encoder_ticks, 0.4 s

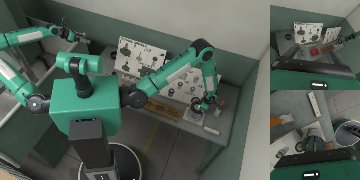R joints -33 125 -64 102 -149 -20 -151, 163 -732 974, -2 0 -100, -73 68 1, 5. L joints 126 45 -117 113 135 -28 173, 562 42 1346, 23 -78 -58, -85 -45 27, 110. Torso joints 792. Base. Camera -562 -188 2283, 59 -5 -81, -9 -100 -1
1670,3466,1323,3207,352,1823,324,5,3484,2555,718,3339,3580,1727,4014,110,792,0,0,2048

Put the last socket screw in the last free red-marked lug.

1662,3457,1332,3200,351,1828,327,0,3484,2555,718,3339,3580,1727,4013,110,792,0,0,2048
